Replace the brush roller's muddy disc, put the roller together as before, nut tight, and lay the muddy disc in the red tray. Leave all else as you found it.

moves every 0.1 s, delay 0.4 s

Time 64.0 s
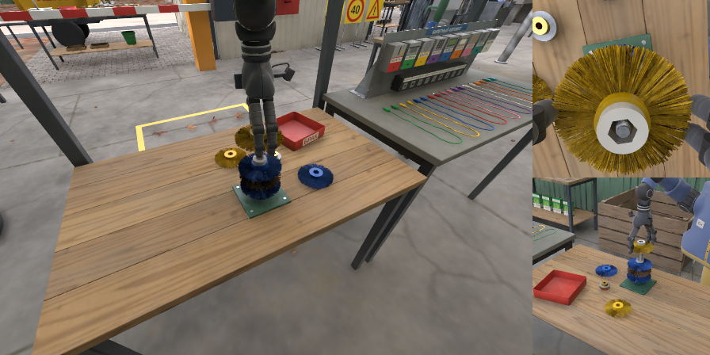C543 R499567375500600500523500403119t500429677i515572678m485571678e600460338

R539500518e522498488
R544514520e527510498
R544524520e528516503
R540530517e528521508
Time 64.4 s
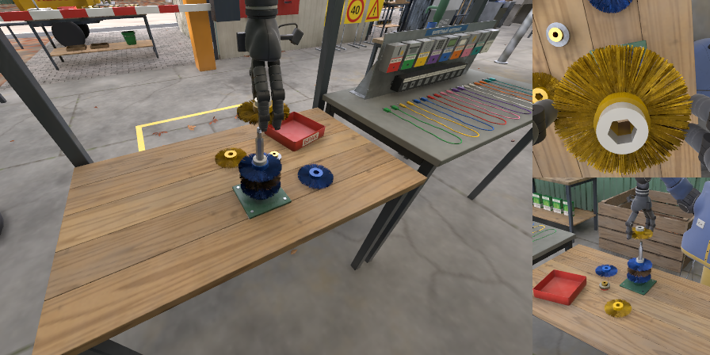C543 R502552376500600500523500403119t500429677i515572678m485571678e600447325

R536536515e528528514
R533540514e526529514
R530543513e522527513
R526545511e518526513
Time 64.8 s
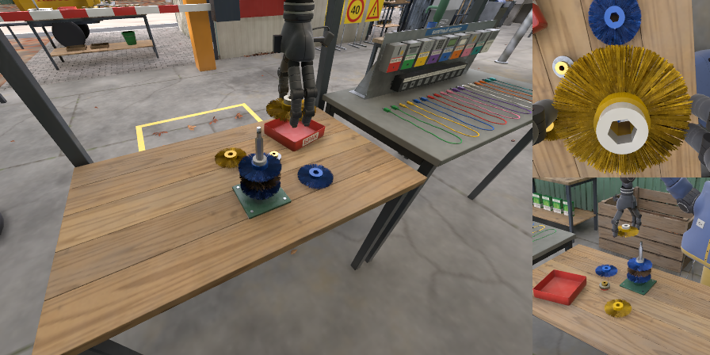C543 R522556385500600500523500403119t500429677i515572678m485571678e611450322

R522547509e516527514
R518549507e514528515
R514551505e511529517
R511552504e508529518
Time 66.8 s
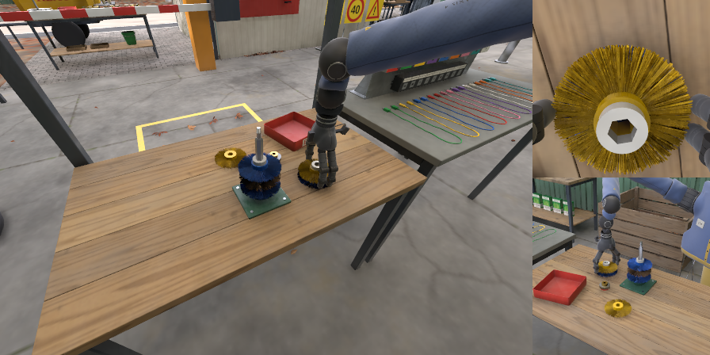C543 R548619397500600500523500403123t500427677i515573678m485573679e632491343

Ri500501500
hold
Re503507501
Re505513503
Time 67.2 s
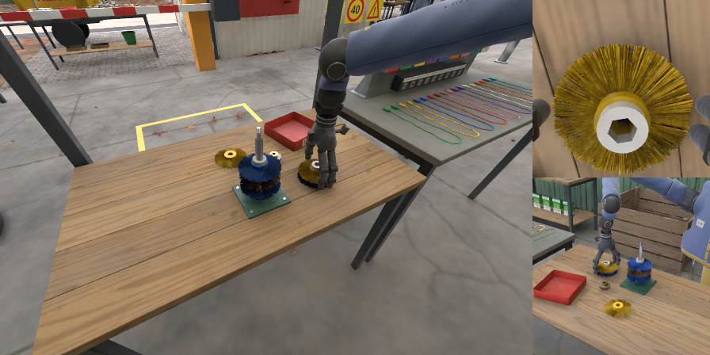C543 R548619397500600500523500403138t500420677i515580678m485580678e632490343

R499493499
R499482500
R495469497499500502500t500501500i500499500m500499500
R487456493498500504500
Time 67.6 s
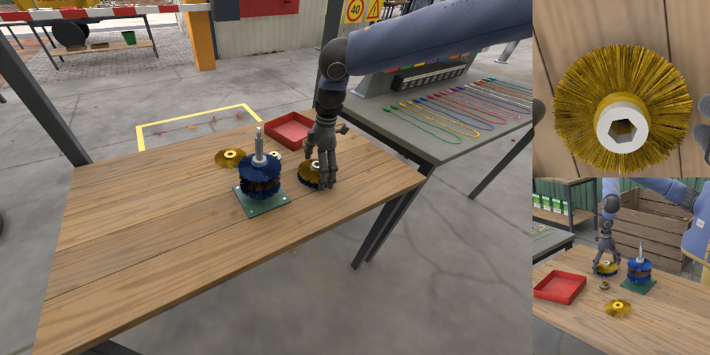C543 R548619397500600500523500403142t500417677i515582678m485582678e632491343

R476453489498500506500e504485489
R464457484497500508500e501489493
R455465479496500510500e500495497
R450472477496500511500e499501501
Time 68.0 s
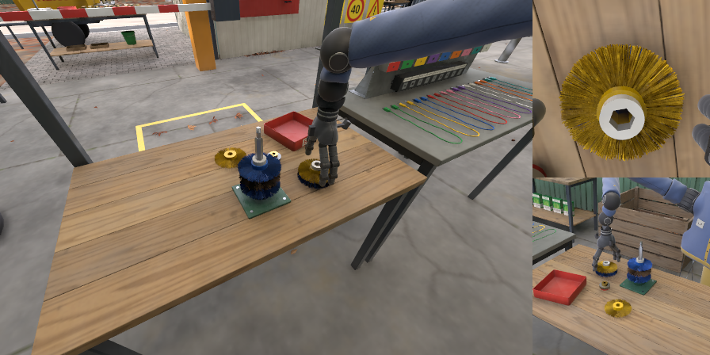C543 R547612396499600500523500403142t500417677i515581678m485582678e634490341

R448478475496500511500e498506505
R446485474496500511500e497511509
R447491475496500512500e498516511
R451498476495500512500e500521512
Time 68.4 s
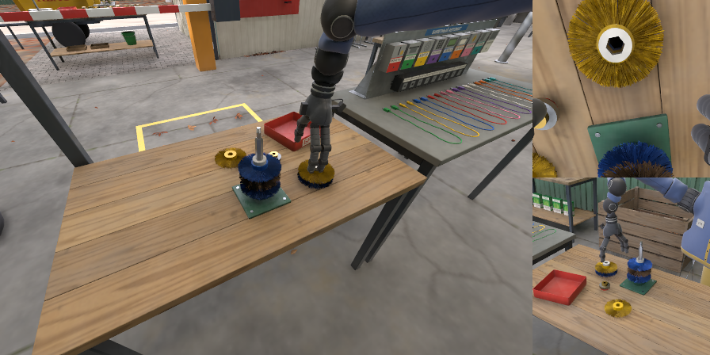C543 R535595391489599497523499403140t500418677i515580678m485581678e634485338

R463505482496500510500
R478513489497499508500
R490517495
R497518498
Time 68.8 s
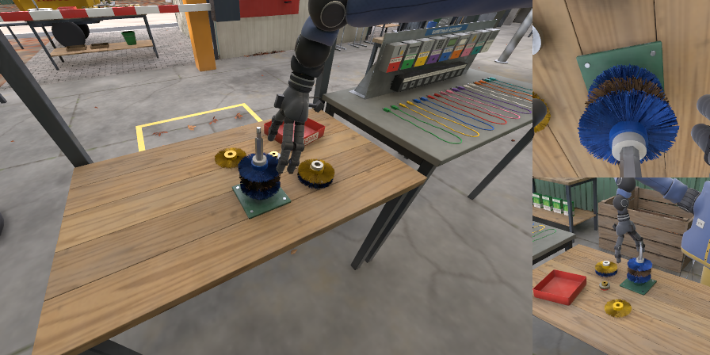C543 R510587379472596491523497403140t500418677i515580678m485581678e632487341

R498513499t500504500i500495500m500496500
R499506499500500501500
Ri500495500m500496500
Rt500502500i500496500m500496500
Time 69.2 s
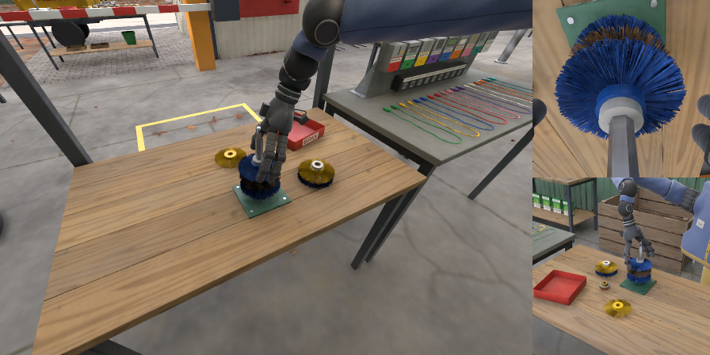C543 R499591374463592486524495403140t500418677i515580678m485581678e632495345

Rt500502500i500496500m500496500
R499499499t500503500i500496500m500496500
Rt500503500i500495500m500496500
Rt500503500i500499500m500496500
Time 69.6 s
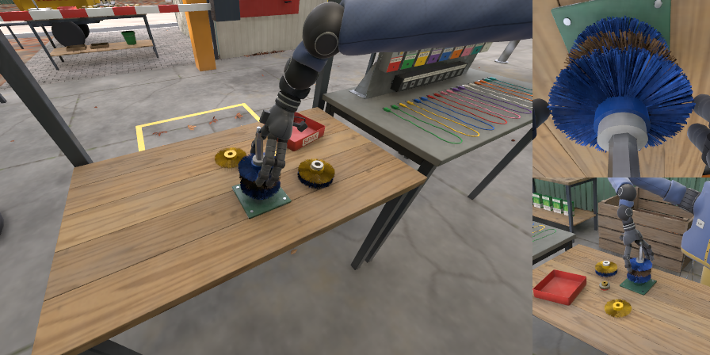C543 R499595374462591486524496403132t500422677i515575678m485576679e633497346

Rt500501500i500501500m500496500
Rt500503500i500496500m500498500
Rt500512501i500488501m500492501
Rt500521502i500482502m500484502
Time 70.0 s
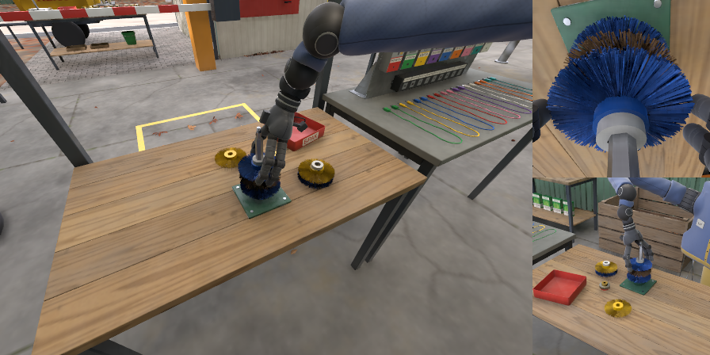C543 R499595374462591486524496403124t500425677i515571678m485571678e633497346

Rt500523502i500480502m500482502
Rt500525501i500479501m500481501
hold
hold
Rm500481501
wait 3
R499500499
hold
hold
R499489499
R499476499e501489494
R499463499e501481490
R499456499e501479488
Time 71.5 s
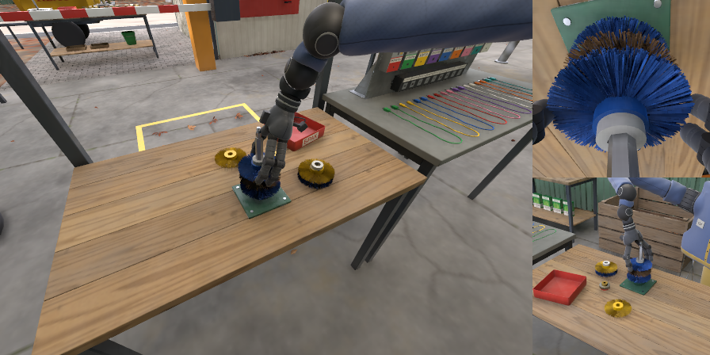C543 R499595374462591486524496403119t500427677i515570678m485569679e633498346

R499453499e500479488
R499453500e499479488
R498453500
R499454500
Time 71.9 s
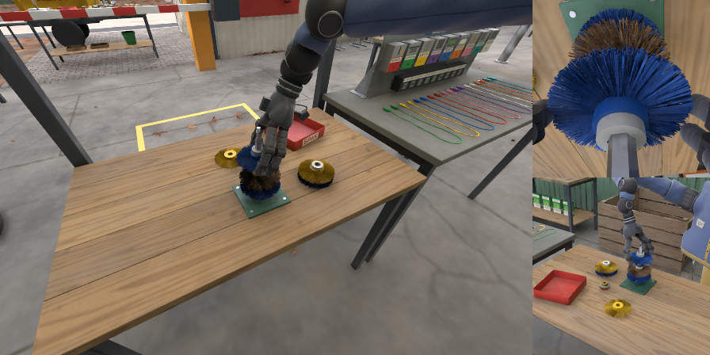C543 R499586374462591486524496403119t500427677i515570678m485569679e633493343

R505458501
R511465505
R523479510e512492486
R534493516e518499485
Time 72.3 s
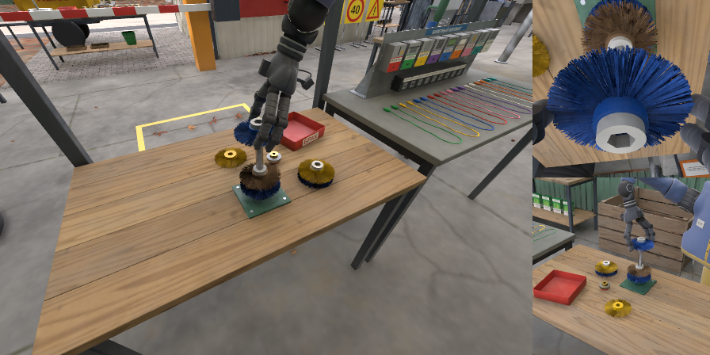C543 R499564374462591487524496403119t500427677i515570678m485569679e632483338

R542507519e522508488
R545519520e523514491
R543527520e523517493
R540533518e521519495
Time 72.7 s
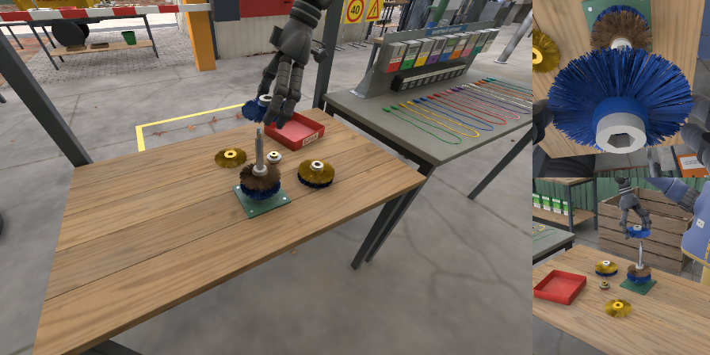C543 R507552378461591486524496403119t500427677i515570678m485569679e635477332

R537536516e518520497
R535539515501501499500e517521498
R531543514e515522500
R527545512e513523502
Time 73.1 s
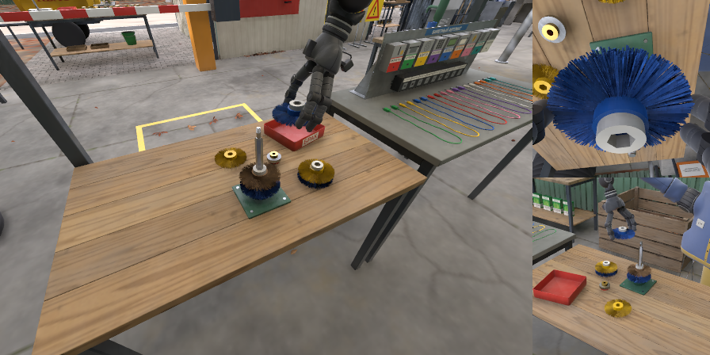C543 R526561387461591486524495403119t500427677i515570678m485569679e644482328

R523548509e511525504
R518550507e509525505
R511550505e506525507
R506545502e504524508
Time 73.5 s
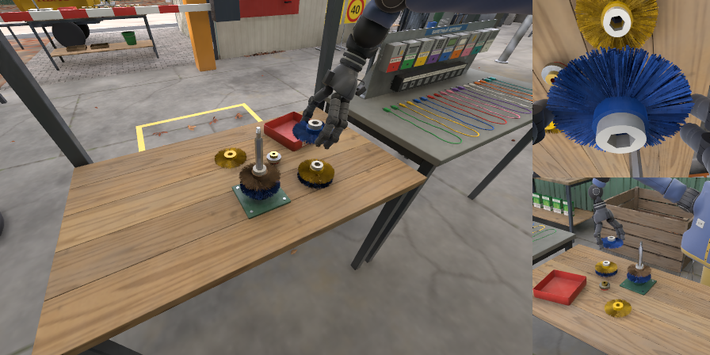C543 R541580394461591486524496403119t500427677i515570678m485569679e652491327

R502532500e502517506
R500519499
R499507499
hold
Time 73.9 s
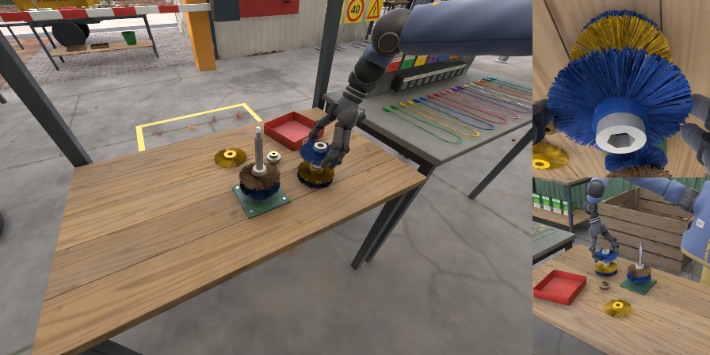C543 R548602397461591486524495403119t500427677i515570678m485569679e655501329

hold
Rt500522501i500482501m500483501
Rt500510501i500492501m500492501
Rt500499500i500501500m500501500
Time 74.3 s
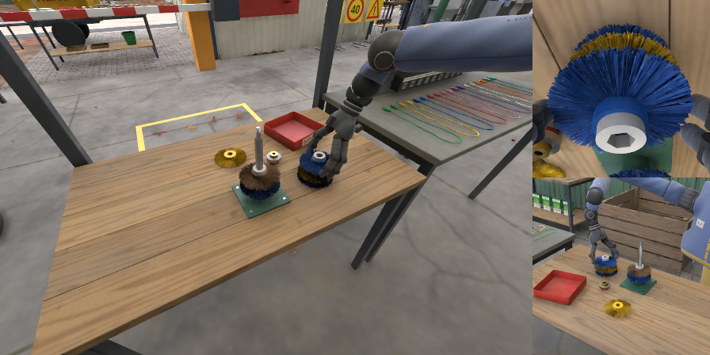C543 R548610398461591487524496403119t500427677i515570678m485569679e656506331

Rt500498500i500502500m500502500
Rt500498500i500503500m500503500
Rt500497500i500503500m500504500
Rt500492500i500509500m500509500
hold
Ri500506500
Rt500499500m500502500
hold
R499499499
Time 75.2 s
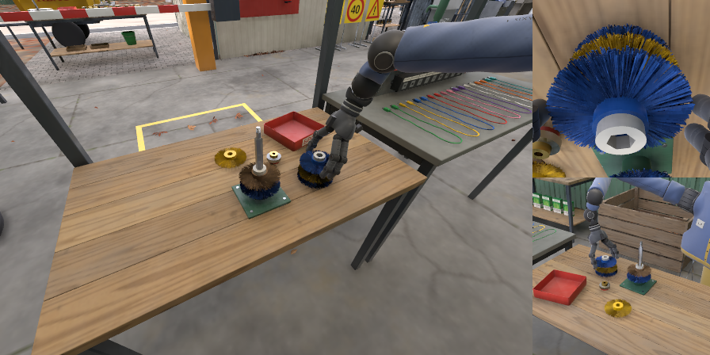C543 R548610398462591487523496403129t500423677i515574678m485574679e656506331

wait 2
R499498499
R499491499
R499481499t500503500i500498500m500499500
R494474496
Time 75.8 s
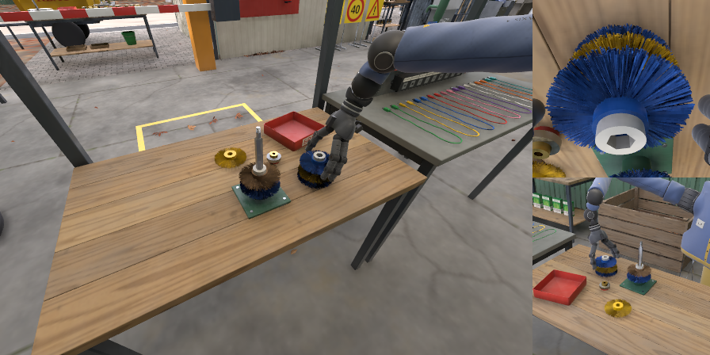C543 R548610398462591487523496403142t500417677i515582678m485581678e656506331

R487471493t500501500i500499500m500500499
R473472487499500501500t500502500i500498500m500499500e492489503
R457475481t500508502i500494502m500494502e487490508
R448482477499499501500t500499500i500499500m500499500e483493513
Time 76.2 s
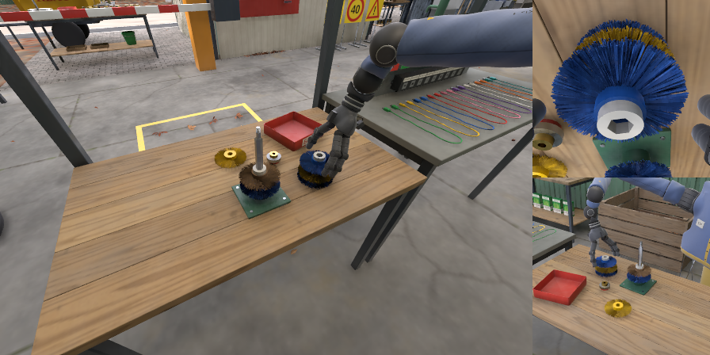C543 R548605397461591487523496403140t500418677i515580678m485581678e656505330

R444487475500499502500t500503501i500497501m500496501e482497515
R443492473t500497499i500502499m500502499e481500517
R443497472499500502500t500498499m500501499e478502520
R446503475499500502500e477504521
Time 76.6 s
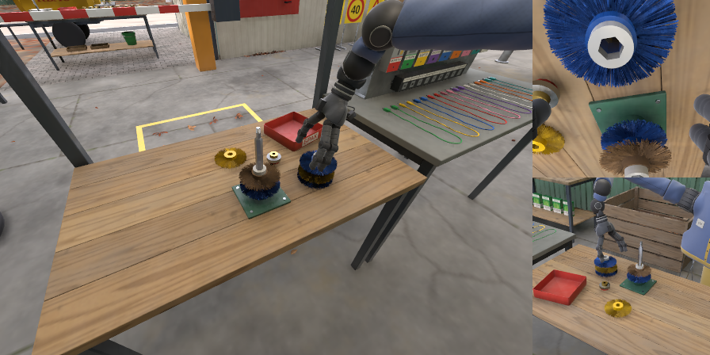C543 R534594391461591486523496403131t500423678i515577679m485578679e653500331

R453507479499500502500e479507520
R468513485499500502500e487511515
R483516491500500502500
R494517496
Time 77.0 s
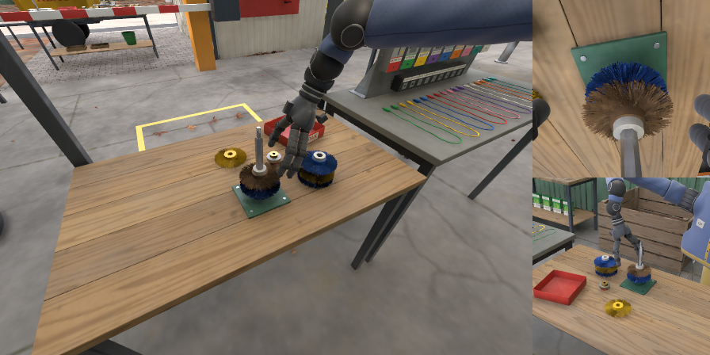C543 R510592380459590486524495403135t500421677i515578678m485578678e643498339

R498516499
R499511499
hold
hold
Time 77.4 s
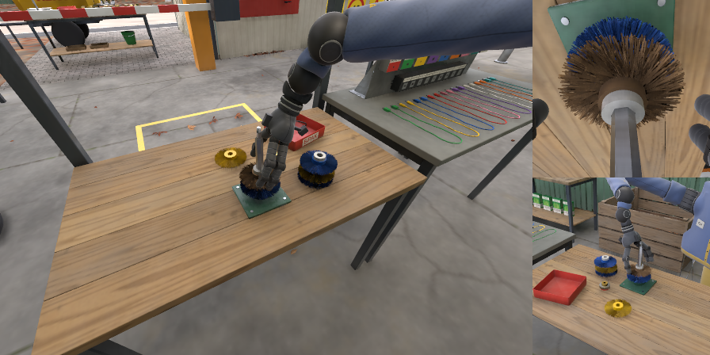C543 R499598374458590485524495403136t500420677i515578678m485578678e635500345

hold
hold
hold
Rt500505500i500496500m500496500
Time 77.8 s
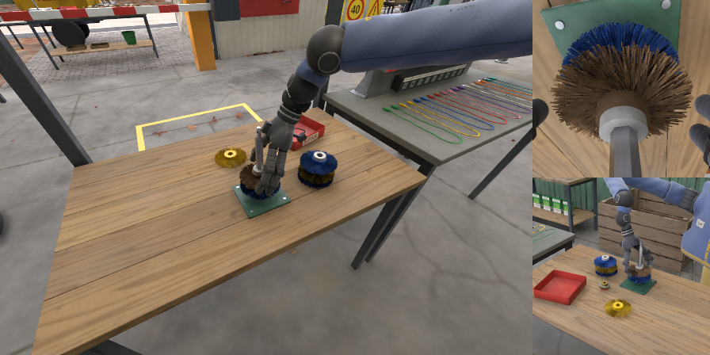C543 R498602374457589485524495403136t500420677i515578678m485578678e635503347

Rt500506500m500495500
Ri500496500m500495500
Rt500502500i500496500m500495500
Rt500501500i500495500m500495500
Rt500502500i500495500m500495500
Rt500503500i500501500m500495500
R499499500t500498500m500494500
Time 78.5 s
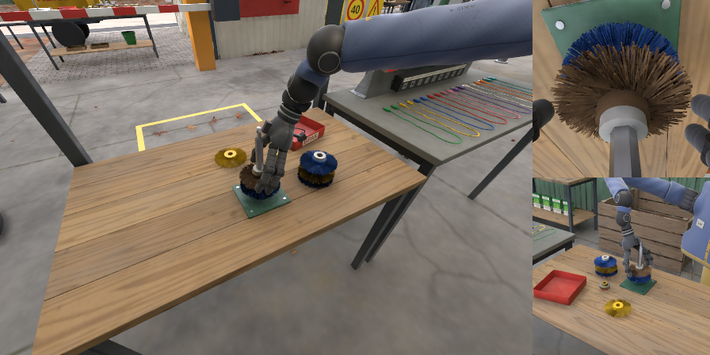C543 R498602374457589485524495403125t500426677i515573678m485572678e635503347

Rm500494500
Rm500494500
Rm500494500
Rm500494500
Rm500494500
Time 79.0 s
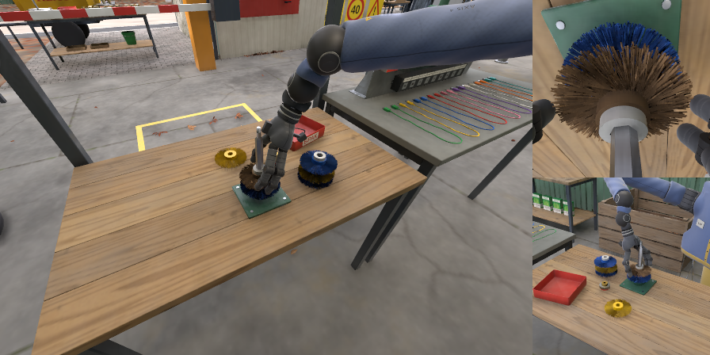C543 R498602375457589485524495403121t500426677i515574678m485565678e635503347

Rt500507501i500496501m500496501
Rt500517501i500489501m500489500
Rt500524501i500483502m500483500
Rt500524501i500481502m500480500
Rt500525500i500480501m500478499
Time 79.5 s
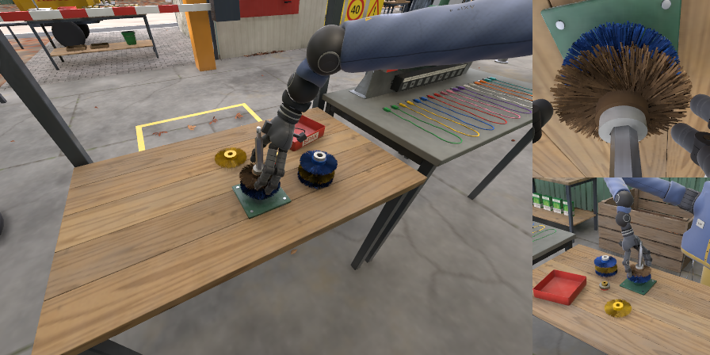C543 R498602374457589485524495403120t500424677i515574678m485560678e635503347

hold
hold
hold
R499489499
R499476499
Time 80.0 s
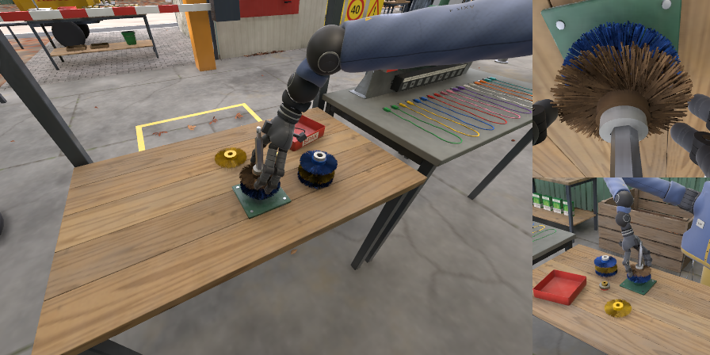C543 R498602375457589485524495403114t500429677i515572678m485560678e635503347

R499464499e503482491
R499456499e502478489
R499452499e501478488
R499452500e501479488
R499453500e500480489
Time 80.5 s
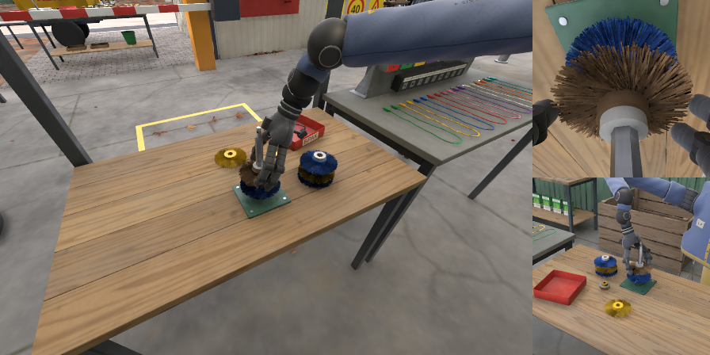C543 R498598374457589485524495403114t500430677i515572678m485560678e635501346

R499453499e499480489
R499454499e499480489
R499455501500500500500e498481489
R502463507500501500500e498486492
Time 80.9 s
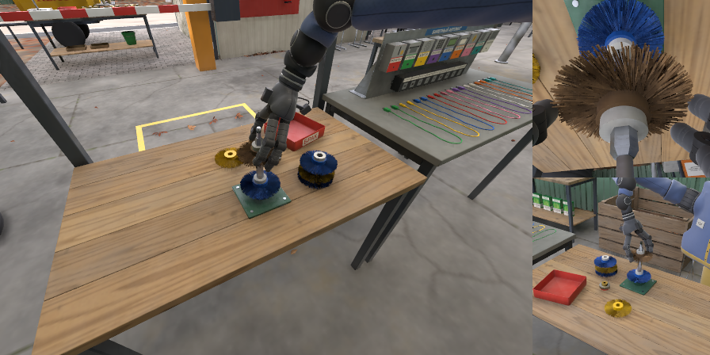C543 R498578375457589486524496403114t500430677i515572678m485560678e636491341

R505474516500503500500e498491495
R510487530500504500500e498497499
R515498542500505500500e497502503
R518507548500505500500e496505507
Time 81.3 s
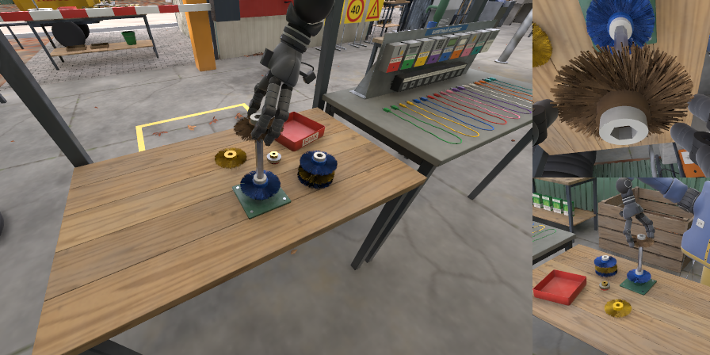C543 R498561375457589486524496403114t500430677i515572678m485560678e635482336

R518513550500505500500e494507510
R518517549501505499500
R518519549501504499500
R517521548501504500500
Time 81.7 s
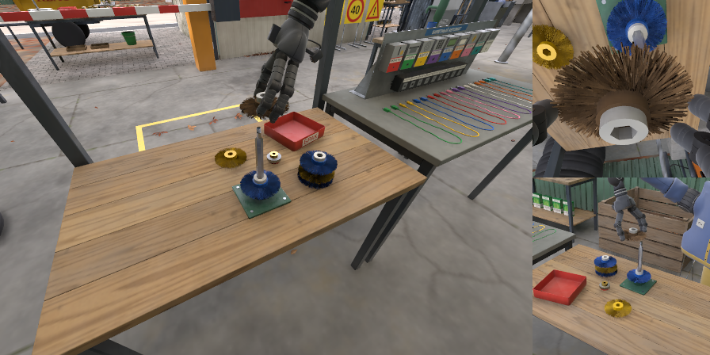C543 R502552385456589487519496402114t500430677i515572678m485560678e634480335

R517522548501505500500
R517523547501505499500e487511514
R517523547502504499500
R516524546502504499500
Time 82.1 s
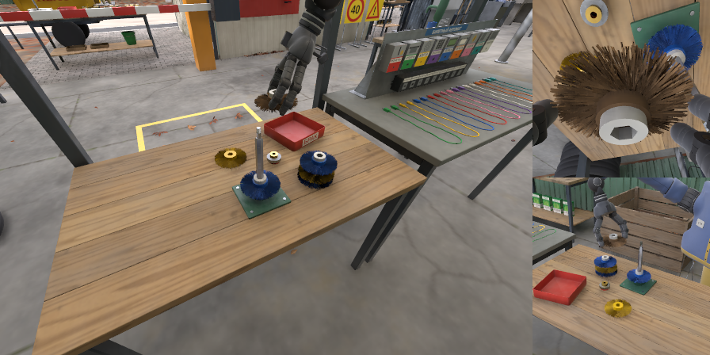C543 R511559410455589489512494401114t500430677i515572678m485560678e630483340

R517525546501505500500
R517526546501505500500
R516526546501505499500
R515526545501505499500
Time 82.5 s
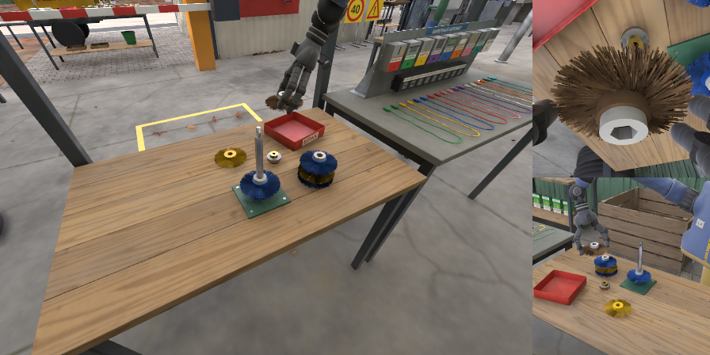C543 R518568428455589492507494400114t500429677i515572678m485560678e624487345

R514524542502505499500
R512520533502505499500
R508513522501504500500
R504506511
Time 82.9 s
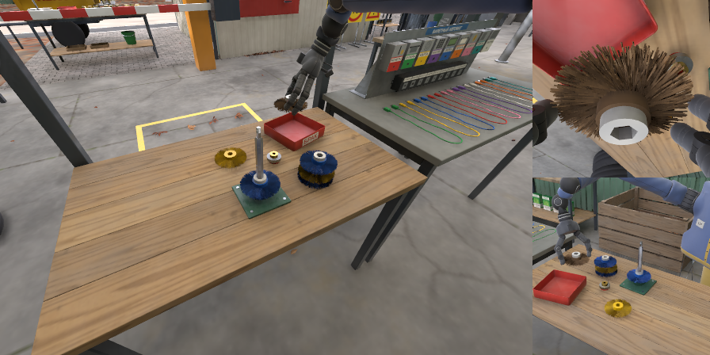C543 R526580449454589495500494400114t500430677i515572678m485560678e616495354

hold
hold
R499498498501501499500
hold
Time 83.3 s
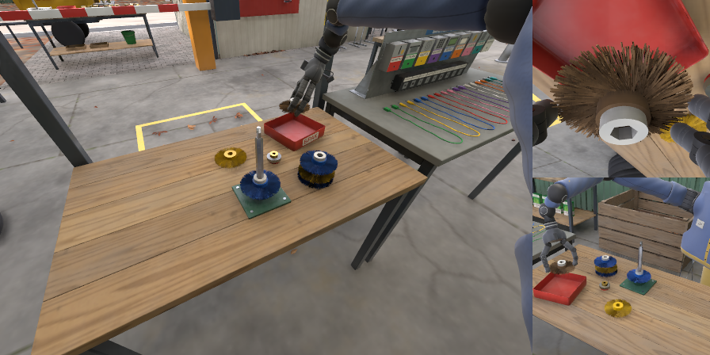C543 R533590467454589498493494400114t500429677i515572678m485560678e609501359

hold
R499507500e497505503
R500517500
R501528501
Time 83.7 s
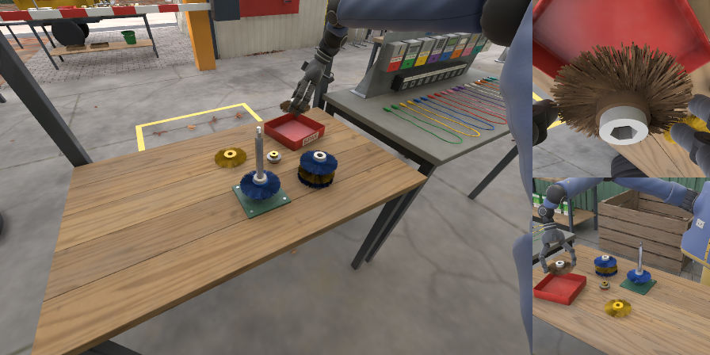C543 R533590468455589499492495400114t500429677i515572678m485560678e609502360

R502536501
R501540500
R500538499i500479502m500482498
R499534498
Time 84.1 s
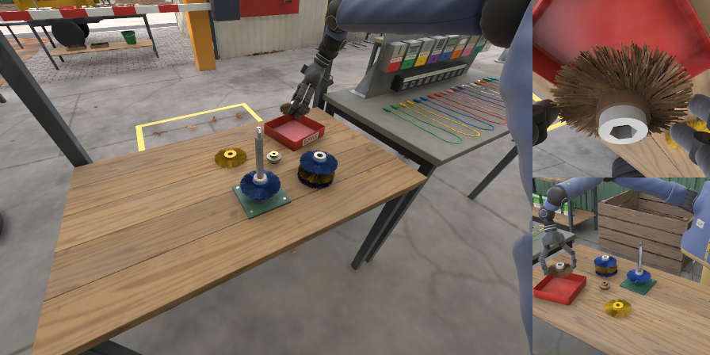C543 R533594468455589499492495400113t500430677i515572678m485559678e609503360

R499527499
R500520498
R500513499
R500506499
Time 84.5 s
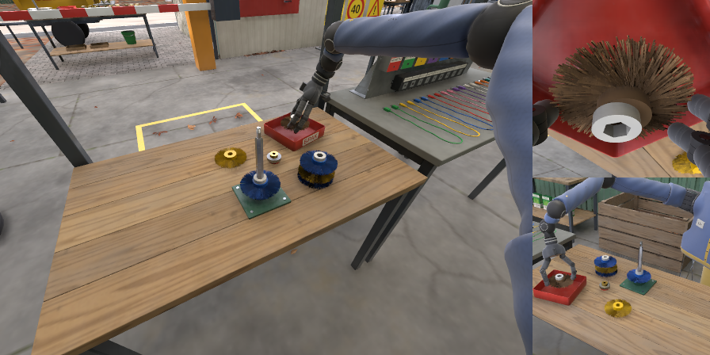C543 R534612468455589499492495400112t500430677i515571678m485557679e610513363

hold
R499502499
hold
Rt500518501i500484502m500487499
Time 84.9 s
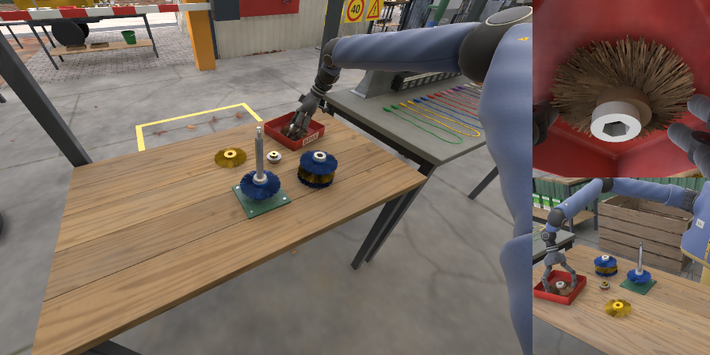C543 R534621468455589499492495400112t500430677i515571678m485557679e611519364

Rt500506501i500495501m500495500
Rt500499500i500501500m500501500
Rt500498500i500502500m500502500
Rt500497500i500503500m500504500
Rt500495500i500504500m500505500
Rt500490500i500509501m500519500
Rt500489500i500511501
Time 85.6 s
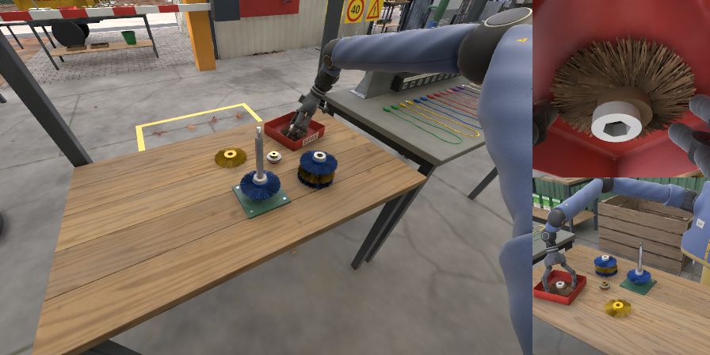C543 R534622469455589500492496400114t500429677i515573678m485558678e611519364

Rt500489499i500511500
Rm500504499
Ri500501499
Rt500503500i500497500
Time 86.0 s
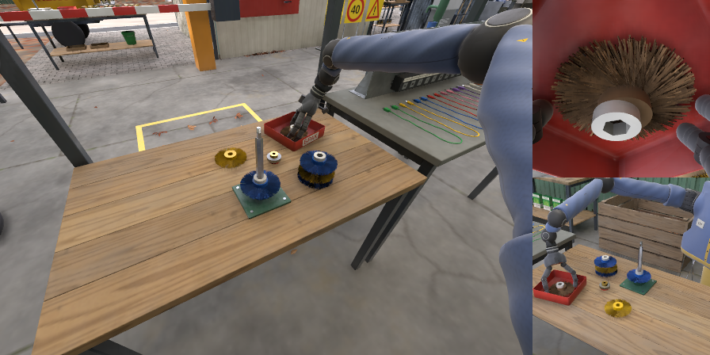C543 R534622469455589500492496400132t500422677i515581678m485571679e612519364

R499498498i500492501
R499490498t500511502i500496502m500496501
R498478498t500517504i500492504m500490502
R497465498499499500500t500522504i500488505m500484503
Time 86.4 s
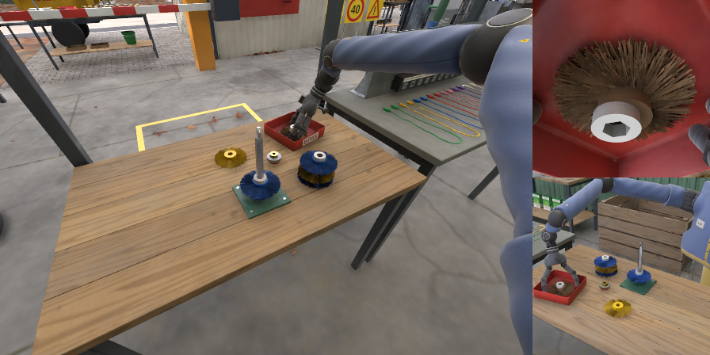C543 R534622469455589501492497400147t500414676i515589678m485578678e612519364

R495459496500498500500t500513502i500491503m500492502
R487461491500497500500t500487497i500502496m500512498e490477497
R476470483499495500500i500506495e489481498
R462479474499494500500
